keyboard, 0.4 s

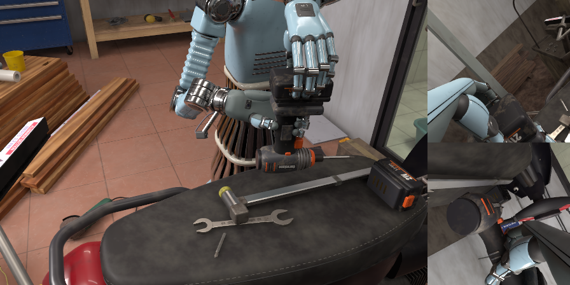R 146 407 674, 14 -34 -93, 97 22 7, 33, tips 19 66 128, 25 116 127, 7 116 127, -11 119 122, -26 116 106. L 163 313 689, 1 100 -1, -3 1 100, 79, tips 16 -39 128, 25 -134 127, 6 -134 128, -11 -134 122, -27 -134 106. Camera 598, 0 55 83, 100 0 0

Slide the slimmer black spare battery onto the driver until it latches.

R> x15 ring 0 2 0 L> r18 x15
